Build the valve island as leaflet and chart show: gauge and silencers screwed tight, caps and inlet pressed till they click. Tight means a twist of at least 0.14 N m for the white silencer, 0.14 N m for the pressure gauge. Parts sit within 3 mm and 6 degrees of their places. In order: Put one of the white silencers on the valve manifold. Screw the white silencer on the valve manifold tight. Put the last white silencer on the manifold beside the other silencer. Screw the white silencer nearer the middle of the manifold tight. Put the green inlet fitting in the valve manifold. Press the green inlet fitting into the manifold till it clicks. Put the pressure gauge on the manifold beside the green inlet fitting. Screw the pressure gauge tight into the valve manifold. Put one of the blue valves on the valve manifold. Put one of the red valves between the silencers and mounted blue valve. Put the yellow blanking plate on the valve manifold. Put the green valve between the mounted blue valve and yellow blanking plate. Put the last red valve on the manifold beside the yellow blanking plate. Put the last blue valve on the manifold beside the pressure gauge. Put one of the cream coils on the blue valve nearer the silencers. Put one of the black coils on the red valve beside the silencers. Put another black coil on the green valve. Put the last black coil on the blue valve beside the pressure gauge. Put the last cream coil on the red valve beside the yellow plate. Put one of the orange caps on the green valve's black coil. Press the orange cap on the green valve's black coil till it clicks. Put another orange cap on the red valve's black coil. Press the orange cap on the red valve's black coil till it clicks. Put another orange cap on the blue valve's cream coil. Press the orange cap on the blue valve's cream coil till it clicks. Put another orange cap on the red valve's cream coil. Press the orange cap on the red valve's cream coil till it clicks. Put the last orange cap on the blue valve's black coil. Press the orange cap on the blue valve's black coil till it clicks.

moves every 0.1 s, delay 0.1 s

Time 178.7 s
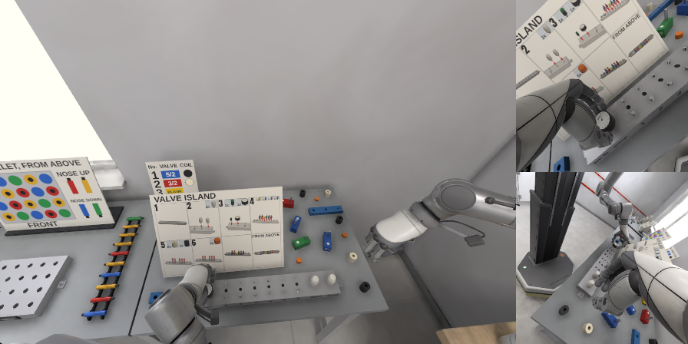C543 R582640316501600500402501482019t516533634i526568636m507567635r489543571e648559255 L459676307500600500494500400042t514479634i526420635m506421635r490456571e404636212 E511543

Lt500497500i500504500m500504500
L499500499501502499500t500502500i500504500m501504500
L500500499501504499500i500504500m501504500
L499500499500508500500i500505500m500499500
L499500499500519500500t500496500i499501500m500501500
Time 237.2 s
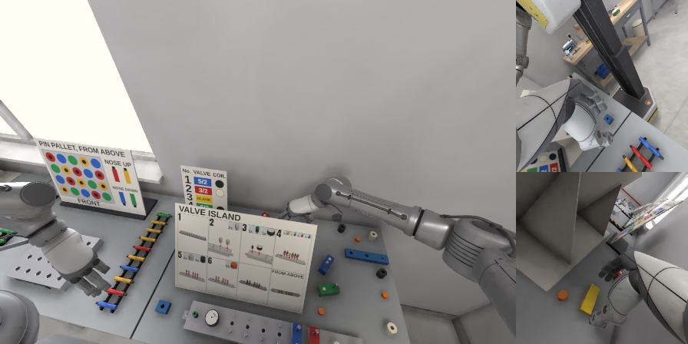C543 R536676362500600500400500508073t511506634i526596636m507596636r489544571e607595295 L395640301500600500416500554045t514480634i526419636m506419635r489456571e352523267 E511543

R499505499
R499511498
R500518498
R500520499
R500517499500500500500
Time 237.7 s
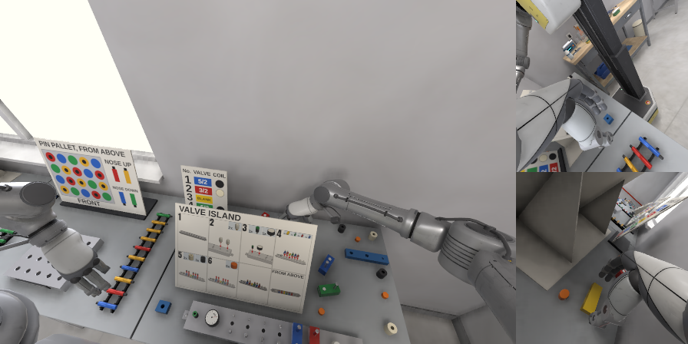C543 R536680362500600500400500508073t511506634i526596636m507596636r489544571e605598295 L395640301500600500416500554045t514480634i526419636m506419635r489456571e352524267 E511543

R501512499
hold
R501501498
hold
hold
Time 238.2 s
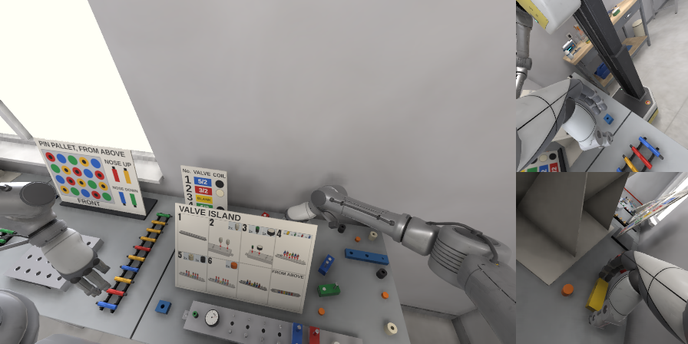C543 R535686362500600500400500508073t511506634i526596636m507596636r489544571e602601295 L395640301500600500416500554045t514480634i526419636m506419635r489456571e352524267 E511543

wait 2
Rt501504500i500498500m500497500
Rt501505500i500497500m500495500
R501499499t501505500
Rt501505500i500496499m500495499
Rt501504500i500496499m500495499
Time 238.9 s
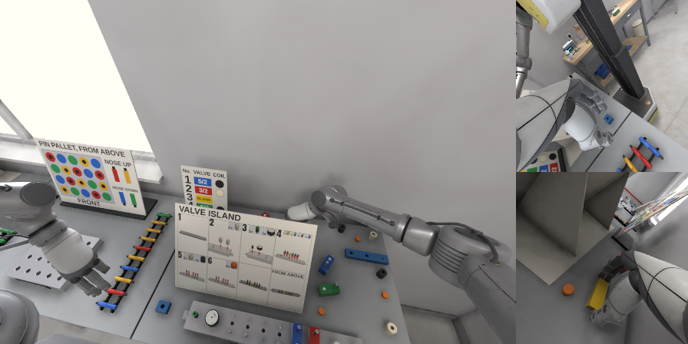C543 R536686362500600500400500508065t512511634i526593636m507592636r489544571e602601295 L395640301500600500416500554045t514480634i526419636m506419635r489456571e352524267 E511543

Rt501504500i500496500m500495500
Rt500499500i500494500m499500500
Rt500504500i500497500m500498500
Rt501514499i499494500m500495499r500500498
R501498499t502523497i499492499m500490498r500500497
R501495499t502523497i499490499r500500497
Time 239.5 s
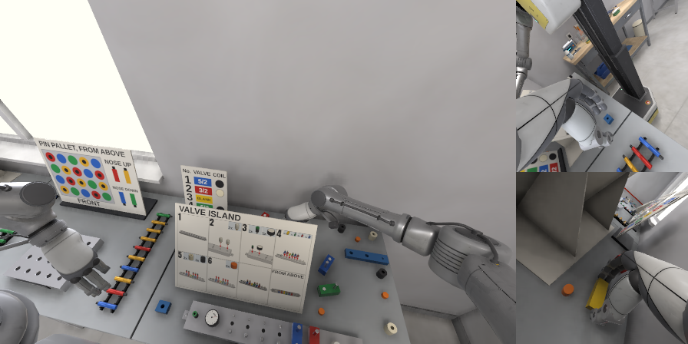C543 R535686362500600500400500508060t512513634i526589635m507589635r489544570e602601295 L395640301500600500416500554045t514480634i526419636m506419635r489456571e352524267 E511543

R500489499t502523497i499488499m500488498r500500497
R500479499t501523497r500500497e507488504
R501469498t501523497r500500497e512482505
R501457497t501523497r500500497
R500449496t502523497r500501497
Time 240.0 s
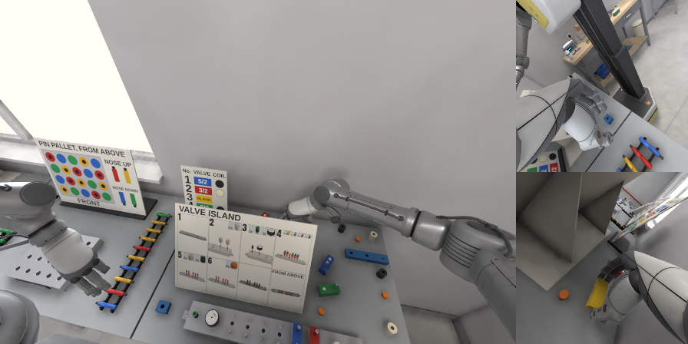C543 R536676362500600500400500508059t513514634i526588635m507589635r490544565e606596295 L395640301500600500416500554045t514480634i526419636m506419635r489456571e352523267 E511543

R500444495t502523497r500501497
R500443494t502523497r500501497
R499443492t502523497e515470503
R499442489t502523497r499501499e514467504
R498443486t502523497r499502499
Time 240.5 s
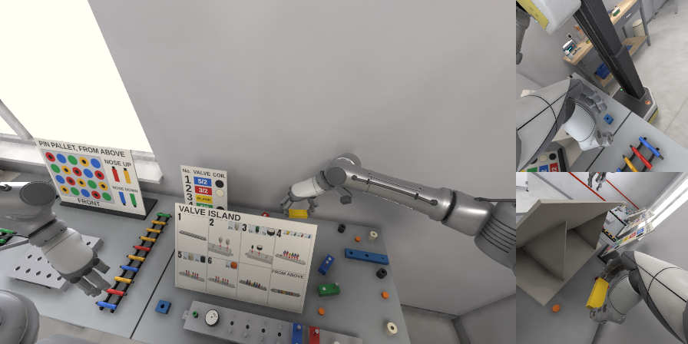C543 R535648360500600501400500508058t513514634i526588635m507589635r489545561e616583295 L395640301500600500416500554045t514480634i526419636m506419635r489456571e352523267 E511543

R498444483499499500500t502523497
R496446478499498500500t502523497
R495449472499495500500t502523497
R493455465499488500500t502523497
R493462458499480500500t502523497
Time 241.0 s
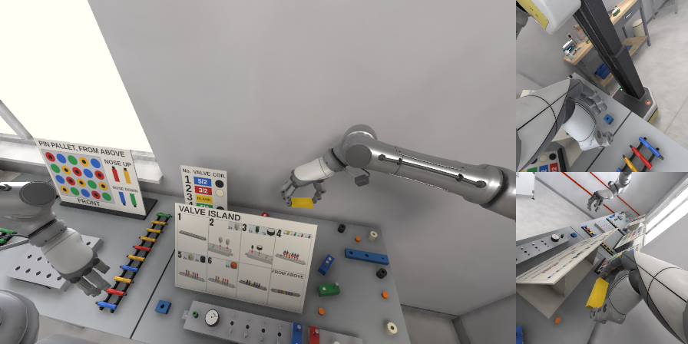C543 R533621349501600501400501503058t513514634i526588635m507589635r488547560e623568294 L395640301500600500416500554045t514480634i526419636m506419635r489456571e352523267 E511543

R491473451499474500500t502523497
R489484446499470500500t502523497e496493505
R487495444498467500500t502523497e492500508
R486504444498465500500t502523497e486505512
R485513446498464500500t502523497m499488498e481511515
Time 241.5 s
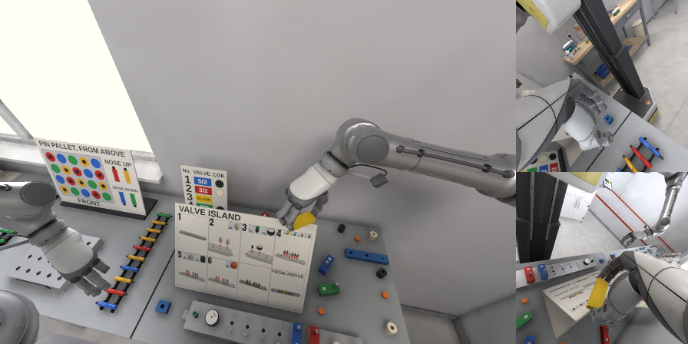C543 R527612324501600501411501455058t513514634i526588635m507589635r488547560e624562295 L395640301500600500416500554045t514480634i526419636m506419635r489456571e352524267 E511543

R483519448499463500500t502523497e475516518
R481526452499464500500t502523497e469521520
R479532456499466500500t502523497
R478537461499469500500t502523497
R478540466499472500500t502523496
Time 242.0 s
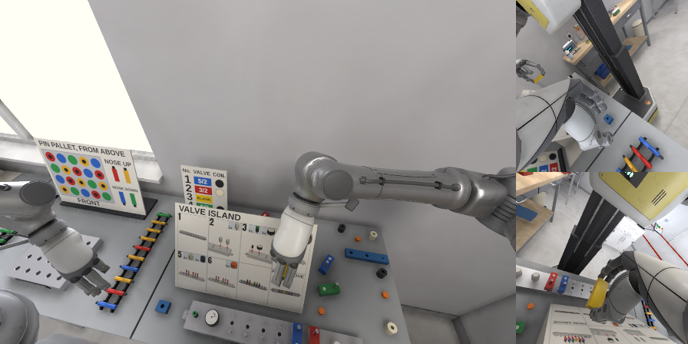C543 R517625300500600501453501412058t512513634i526588635m507588635r488547560e611570303 L395640301500600500416500554045t514480634i526419636m506419635r489456571e352523267 E511543

R479543469499479500500t502523496m500489498
R481545472500485500500t502523497
R483548474t502523497
R485549477501497501500t502523497
R488550482t502523497
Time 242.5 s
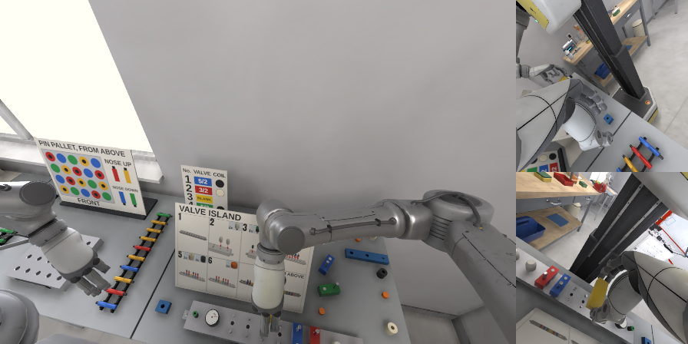C543 R506648286501600500480500402058t513514634i526588635m507588635r488547560e594587307 L395640301500600500416500554045t514480634i526419636m506419635r489456571e352523267 E511543

R491549486t502523497
R495543491t502523497
R498534495t502523497
R500524497t502523497
R501515498t502523497
